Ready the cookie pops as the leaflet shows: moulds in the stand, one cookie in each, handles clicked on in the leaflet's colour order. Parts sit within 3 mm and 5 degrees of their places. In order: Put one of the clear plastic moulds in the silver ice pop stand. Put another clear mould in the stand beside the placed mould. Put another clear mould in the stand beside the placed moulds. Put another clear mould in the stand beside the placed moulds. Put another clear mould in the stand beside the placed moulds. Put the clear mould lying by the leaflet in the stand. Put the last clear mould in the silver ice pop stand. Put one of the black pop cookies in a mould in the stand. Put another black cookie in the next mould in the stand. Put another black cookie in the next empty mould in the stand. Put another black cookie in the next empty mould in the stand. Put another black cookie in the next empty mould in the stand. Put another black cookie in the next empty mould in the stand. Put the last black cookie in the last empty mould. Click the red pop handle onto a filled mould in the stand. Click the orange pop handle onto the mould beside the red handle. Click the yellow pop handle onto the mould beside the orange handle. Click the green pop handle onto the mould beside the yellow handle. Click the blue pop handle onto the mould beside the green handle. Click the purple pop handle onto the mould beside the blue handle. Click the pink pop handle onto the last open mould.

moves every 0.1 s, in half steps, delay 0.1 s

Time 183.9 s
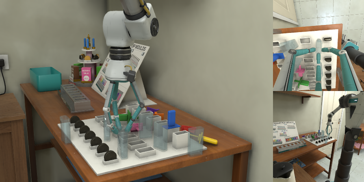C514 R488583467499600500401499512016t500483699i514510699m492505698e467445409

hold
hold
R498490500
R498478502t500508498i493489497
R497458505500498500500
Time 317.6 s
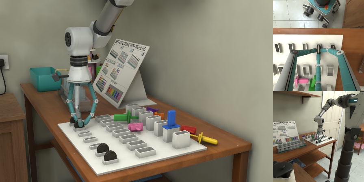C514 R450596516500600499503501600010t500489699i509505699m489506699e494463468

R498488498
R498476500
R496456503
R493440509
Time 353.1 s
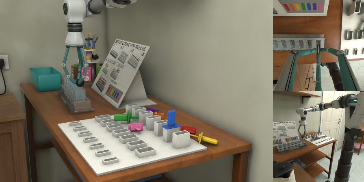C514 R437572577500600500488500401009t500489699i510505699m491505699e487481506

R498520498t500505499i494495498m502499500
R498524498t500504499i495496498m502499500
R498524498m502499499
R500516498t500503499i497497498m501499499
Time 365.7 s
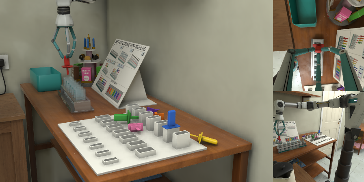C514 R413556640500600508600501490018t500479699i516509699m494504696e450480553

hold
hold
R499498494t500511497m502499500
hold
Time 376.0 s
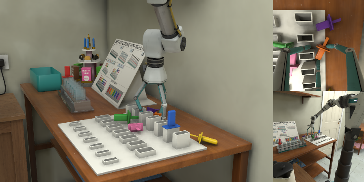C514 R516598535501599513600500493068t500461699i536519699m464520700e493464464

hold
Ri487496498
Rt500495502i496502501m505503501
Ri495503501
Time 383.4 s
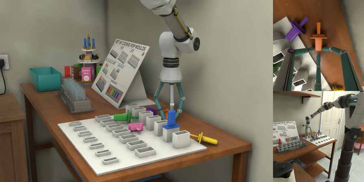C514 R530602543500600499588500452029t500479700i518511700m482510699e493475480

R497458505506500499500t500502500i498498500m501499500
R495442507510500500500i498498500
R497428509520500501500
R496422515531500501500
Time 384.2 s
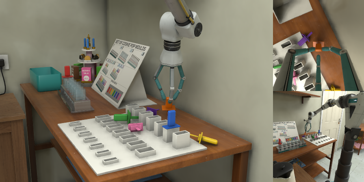C514 R530582550500597526588512453028t500479700i518511700m483509699e494463465

R497476509
R497488505506500501500
hold
Rt500501499
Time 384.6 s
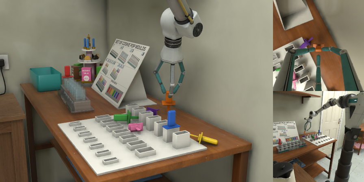C514 R530578552500594534588517455027t500480700i517510700m483509699e493460461

Rt500503499i498498499m501500499
Rt500504499i496496499m503498499
Rt500508498i491493497m508495497
R498494498t500511497i486491495m512493496
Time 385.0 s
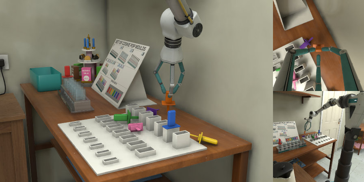C514 R530578552500594534588517455024t500482699i516510699m485508698e493460461

Ri487491495
R498492498t500510497i488489495m507496498
R496492499t500510497i490486495m504498499
R494492499
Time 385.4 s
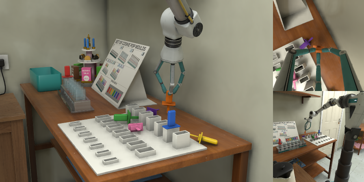C514 R530578552500594534588517455015t500483699i513512699m494503696e493460461

R487490492i491485495
R477486486
R462470470498498498500i491483495m503499499
R446452458498496498500
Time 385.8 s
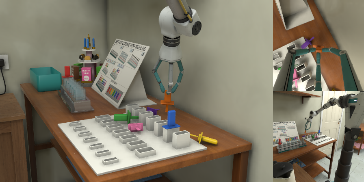C514 R528576551500594534588517455016t500482699i514512699m494503696e493459459

R428436443496494499500
R414426435496494499500i490482495m502500500
R407420430494492499500
R406420433494492501500
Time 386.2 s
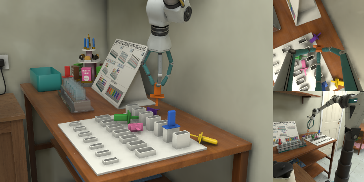C514 R516566541500595532589514457016t500482699i516511700m495504696e489448449

R404428445494492501500
R401438466494492501500
R394456500494492501500e487470492
R392470530492492499500e506490521
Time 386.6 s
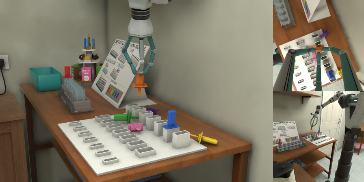C514 R499554532500596529591512461017t500482699i517511700m496504696e482435439

R388486557492492499500i487483493m500500499
R387494574492490499500
R384498580494490501500
R382498583494490501500i486485493m503497499
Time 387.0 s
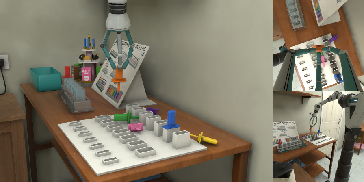C514 R480551541499597524593510466017t500482699i517511700m495504695e485434445

R382498581494492501500
R382498581494492499500i487484493m501500500
R382498581494492499500
R382498581494492499500
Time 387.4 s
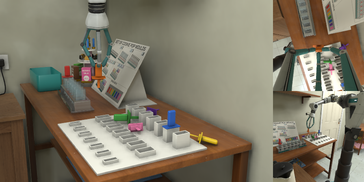C514 R459552555497598521595509470016t500482699i517511700m496503695e492447460

R384498580496492499500
R384496580496492499500
R388496584495492497500
R393496587493490497500e459612639
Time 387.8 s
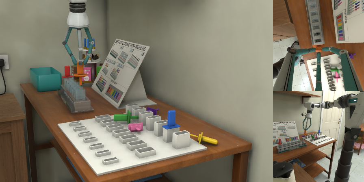C514 R439552569497598517596508475016t500482699i517511700m496504696e493473481

R411498598494490499500e448586637
R429498607494490499500
R449498618496492499500
R465496628496492499500
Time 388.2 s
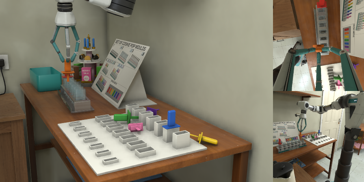C514 R424552587496599512598506480016t500482699i517511700m496504696e484491507

R474496634496492499500
R480498635496492499500
R482500631498492498500
R482504621498492498500
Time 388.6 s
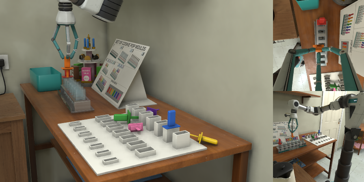C514 R420552610496600508599505485016t500482699i517511700m496504696e471496528

R484508598500492500500m501501500
R488514573500494500500
R493514544
R497512521
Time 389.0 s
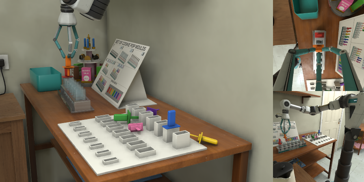C514 R417554627496600506599505489017t500482699i517511700m496504696e459494542

R499506506
Rt500510498
hold
hold
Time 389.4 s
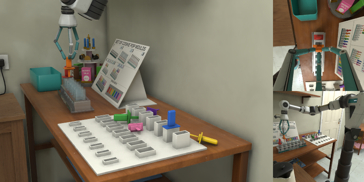C514 R417556629496600507599505489017t500481699i516510700m496505696e457495543

hold
hold
R499496494
hold
hold
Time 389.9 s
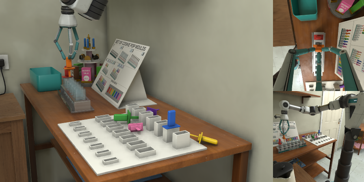C514 R417556629496600507599505489017t500481700i516510699m496505696e457495543

hold
hold
R498500498502500500500
R497500496504500501500
R497504496507502503500
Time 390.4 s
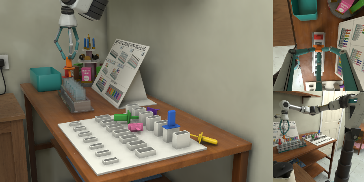C514 R417556629496600507599505489017t500481700i516510699m496505696e457495543

R497508494509502505500
R497520496507502505500
R497530496t500512496i488485494m500499499
R498538498
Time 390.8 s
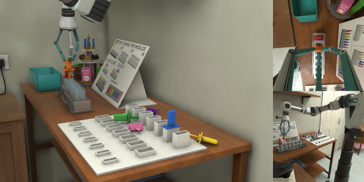C514 R417558629493599512599508488017t500481700i516510699m496505696e459497540

R498542498
R498536498
R497526496
R497518496
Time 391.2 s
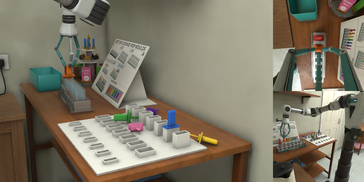C514 R417565629493599512599508488017t500481699i516510699m496504695e459499539

R496512499
R498506498
hold
hold
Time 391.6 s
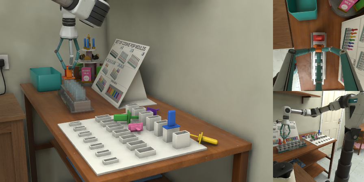C514 R417568629493599512599508488017t500481699i516510699m496504695e459501539

hold
R498502498t500520493i479478489m510494496
R498506498t501528489i469472483m520488490
R498512498t501528489i468472482
R497516496i468471482
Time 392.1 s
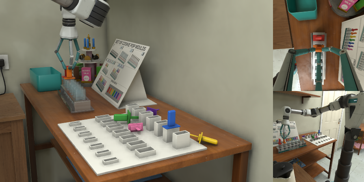C514 R417568629493599512599508488014t500482699i516510699m498503694e459501539

R497520496i469472483
R499522496
Rt501527490m516490492
R499520496
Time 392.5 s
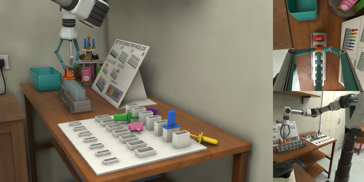C514 R417569629493599513599509488014t500483699i516510699m499503694e459501538

hold
Ri465479483m518488490
hold
R499518496
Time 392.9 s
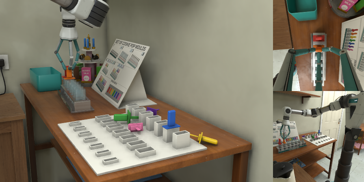C514 R417569629493599513599509488013t500483698i515511699m499503694e459501538

R499512496
R499504496t500521493i474483489m514490493
Rt500507498i491494497m505497498
R499504496t500499500i501500500m499500500
Rt500499500i501500500m499500500
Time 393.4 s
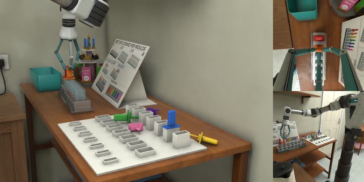C514 R417569629493599513599509489015t500482699i516512699m498503694e459501539

Rt500499500i501500500m499501500
Rt500498500i501500500m498501500
Rt500495500i504502500m492504501
Rt500493500i506502500m486507503
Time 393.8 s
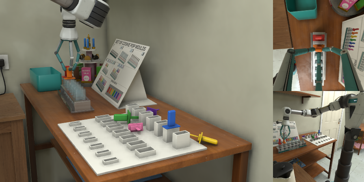C514 R417570629493599512599508488020t500479699i518513699m496504694e459501538

Rt500495500i504500500m486507504
Rt500499501i501499500m490505504
Rm494502502
Rm497501501
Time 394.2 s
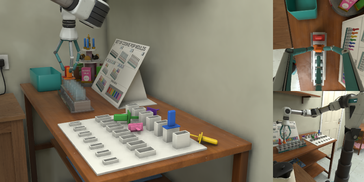C514 R417570629493599512599508488037t500474699i522514699m481512699e459501539

Ri500499500
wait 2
R498490498
R499480494
R501464484500502500500
R504452465498504498500t500498499i502501500m497501500
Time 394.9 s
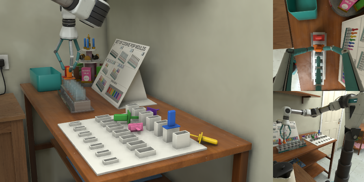C514 R417568629493599512599508488038t500474700i522513699m479512699e459501539

R509448432496510499500
R513452398495514497500t500499500
R517460369493518497500e564496422
R518462353491522497500e567492414
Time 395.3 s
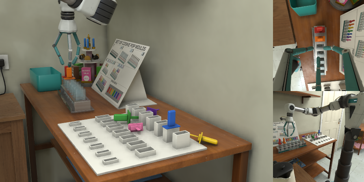C514 R420560616495599511598507482042t500473699i524514699m476513699e466498533

R519466347489522498500
R521466346489524496500
R521468346489522496500
R525468348489524496500
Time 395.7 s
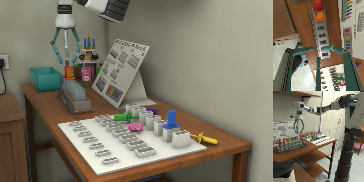C514 R424554590498600507595504468042t500473700i524514699m476513699e478496517

R538472354489524496500
R556478361491524493500
R578486373491524493500
R593492381491522493500
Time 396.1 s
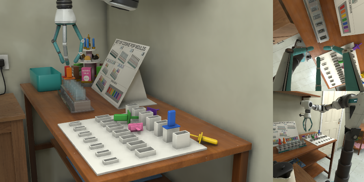C514 R432550564503600502589499455042t500473700i524514699m476513699e488487499

R605496387491522495500
R607496389491524495500
R609496390493524493500
R607496391493524493500
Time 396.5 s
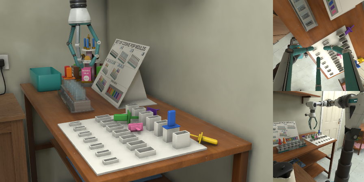C514 R452550544506600497582494443042t500473700i524514699m476513699e494466475

R609496390493524493500
R609496390495524493500e457378400
R609496390495522493500
R609496390494522491500
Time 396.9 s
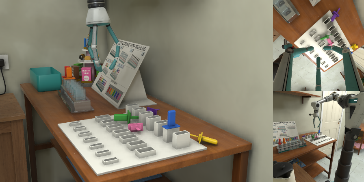C514 R472549525510599492572488432042t500473700i524514699m476513699e489441456

R609498390494522491500
R612502394496524490500
R614514408496522490500
R619530425496522490500e493498483
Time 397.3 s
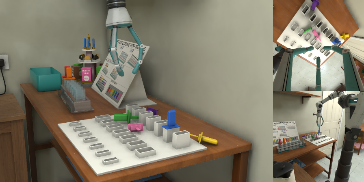C514 R492550506513598488561482423042t500473700i524514699m476513699e481427443

R626550450494520491500e518530509
R628566468496520490500e533552529
R632574480496520490500e542566542
R631578482496520488500
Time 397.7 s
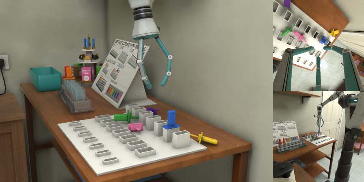C514 R515559497516597484550478416042t500473700i524514699m476513699e481429442

R631578484496520488500
R631580484498518488500
R631578486498518488500
R625578485498518488500
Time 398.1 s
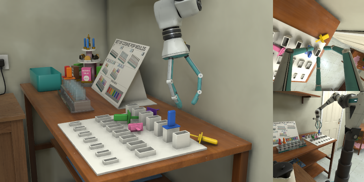C514 R539573493519596480538474411042t500473700i524514699m476513699e488441451

R609572488498516488500
R587564487498512490500
R555548491
R529530493
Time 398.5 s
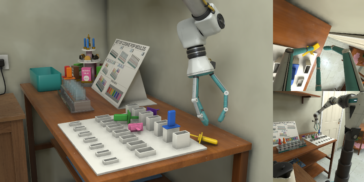C514 R559586491521595476528471409042t500473700i524514699m476513699e493455461

R510514496
R500502498502500498500
hold
hold
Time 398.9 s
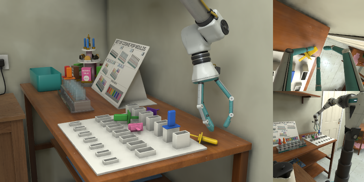C514 R562590490522595476528471408042t500473700i524514699m476513699e493460464

hold
hold
R494498501
R494498503
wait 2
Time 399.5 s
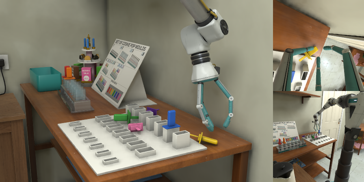C514 R562590491523595477528471408042t500473700i524514699m476513699e493460464

hold
R496496499504512497500
R498496498507526495500
R500496498512552490500
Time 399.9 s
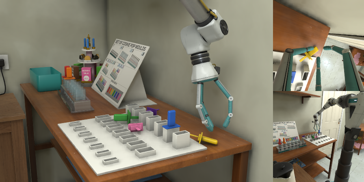C514 R562590491522595477524472407042t500473700i524514699m476513699e493460464

R500496498516574487500
R500498498520592485500
R500498498521602482500
R500498498521606480500
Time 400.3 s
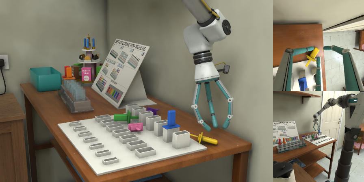C514 R562590491519595477478481404042t500473700i524514699m476513699e493460464

R500496498521608480500
R502496498521608480500
R502496498519608483500
R502496498517610483500
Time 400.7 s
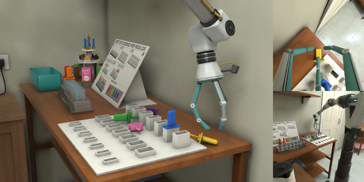C514 R563590491515596478423498437042t500473700i524514699m476513699e494462465

R500496498517610483500
R500498498515610483500
R500496498513610484500
R500496498511610484500
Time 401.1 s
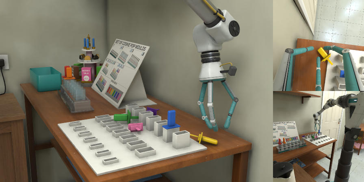C514 R563590490510597479401511499042t500473700i524514699m476513699e494463466

R502496498511610482500
R502496498509610482500
R500496498510610484500
R500498498508610485500
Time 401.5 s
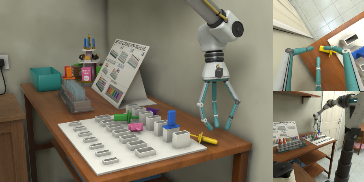C514 R564590490506598480424518562042t500473700i524514699m476513699e494465468

R500498498508610485500
R500496498506612485500
R502496498504612485500
R500496498504612487500
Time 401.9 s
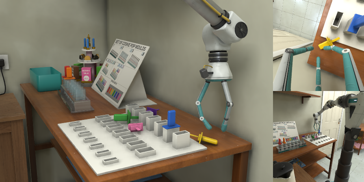C514 R564590490502598481482519596042t500473700i524514699m476513699e494468469

R500498498502610488500
R499496496500604488500
R498496498500594488500
R498496498498570490500
